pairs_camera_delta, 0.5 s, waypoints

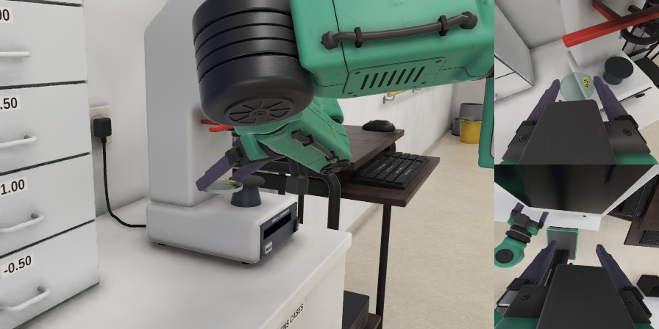R 107 -199 889, -1 97 22, 47 -19 86, 80. L -41 24 853, -56 44 70, 73 -14 67, 68. Camera 1094, 1 -97 -22

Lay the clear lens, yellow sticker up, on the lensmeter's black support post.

R: rotation rx=+0.0 ry=+0.0 rz=+0.1 | L: position x=+38 y=-23 z=+93 rotation rx=+0.4 ry=+1.0 rz=+0.2 grip=-10
